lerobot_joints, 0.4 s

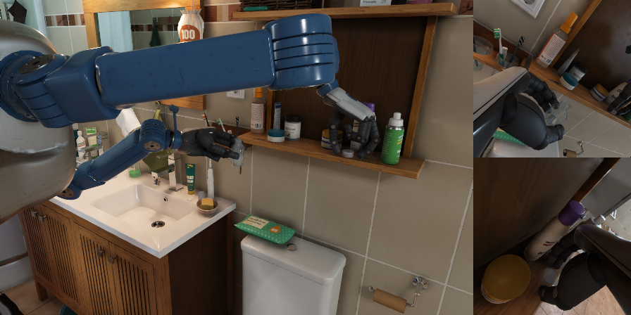R joints 117 67 -122 94 63 -88 99, 735 -651 1231, 0 0 -100, 31 -95 0, 48, tips 21 32 176, 34 101 178, 9 102 178, -14 57 94, -30 55 85. L joints 29 2 -62 115 -14 -63 116, 597 -329 1195, 24 -91 -34, -97 -26 0, 34, tips 21 -39 176, 33 -94 178, 9 -94 177, -14 -61 80, -31 -59 73. Torso joints 550. Camera -259 -927 1544, 77 54 -33, 58 -82 1
{"right_j1.pos": 117.3, "right_j2.pos": 67.5, "right_j3.pos": -121.7, "right_j4.pos": 94.3, "right_j5.pos": 62.8, "right_j6.pos": -87.6, "right_j7.pos": 98.8, "right_grip.pos": 35, "right_thumb_x.pos": 21.1, "right_thumb_y.pos": 31.8, "right_thumb_z.pos": 176.4, "right_index_x.pos": 33.6, "right_index_y.pos": 101.0, "right_index_z.pos": 177.9, "right_middle_x.pos": 8.8, "right_middle_y.pos": 101.6, "right_middle_z.pos": 177.7, "right_ring_x.pos": -13.9, "right_ring_y.pos": 57.1, "right_ring_z.pos": 93.8, "right_little_x.pos": -30.4, "right_little_y.pos": 55.4, "right_little_z.pos": 84.7, "left_j1.pos": 29.2, "left_j2.pos": 1.6, "left_j3.pos": -62.2, "left_j4.pos": 114.9, "left_j5.pos": -13.7, "left_j6.pos": -63.2, "left_j7.pos": 116.1, "left_grip.pos": 25, "left_thumb_x.pos": 20.9, "left_thumb_y.pos": -38.7, "left_thumb_z.pos": 176.3, "left_index_x.pos": 33.4, "left_index_y.pos": -93.7, "left_index_z.pos": 177.6, "left_middle_x.pos": 9.0, "left_middle_y.pos": -94.5, "left_middle_z.pos": 177.1, "left_ring_x.pos": -14.1, "left_ring_y.pos": -60.6, "left_ring_z.pos": 79.9, "left_little_x.pos": -31.0, "left_little_y.pos": -59.2, "left_little_z.pos": 72.6, "t1.pos": 550.1}

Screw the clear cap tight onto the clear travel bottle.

{"right_j1.pos": 117.2, "right_j2.pos": 67.5, "right_j3.pos": -121.4, "right_j4.pos": 94.2, "right_j5.pos": 62.9, "right_j6.pos": -87.9, "right_j7.pos": 98.5, "right_grip.pos": 35, "right_thumb_x.pos": 21.2, "right_thumb_y.pos": 32.3, "right_thumb_z.pos": 176.8, "right_index_x.pos": 33.7, "right_index_y.pos": 101.0, "right_index_z.pos": 177.7, "right_middle_x.pos": 8.7, "right_middle_y.pos": 101.0, "right_middle_z.pos": 177.8, "right_ring_x.pos": -13.9, "right_ring_y.pos": 57.0, "right_ring_z.pos": 94.2, "right_little_x.pos": -30.1, "right_little_y.pos": 55.7, "right_little_z.pos": 84.7, "left_j1.pos": 29.3, "left_j2.pos": 1.6, "left_j3.pos": -62.2, "left_j4.pos": 114.9, "left_j5.pos": -13.6, "left_j6.pos": -63.2, "left_j7.pos": 116.1, "left_grip.pos": 14, "left_thumb_x.pos": 22.8, "left_thumb_y.pos": -60.8, "left_thumb_z.pos": 170.3, "left_index_x.pos": 32.2, "left_index_y.pos": -84.4, "left_index_z.pos": 175.4, "left_middle_x.pos": 8.3, "left_middle_y.pos": -82.6, "left_middle_z.pos": 173.0, "left_ring_x.pos": -14.3, "left_ring_y.pos": -61.0, "left_ring_z.pos": 79.7, "left_little_x.pos": -30.4, "left_little_y.pos": -59.2, "left_little_z.pos": 72.6, "t1.pos": 549.8}
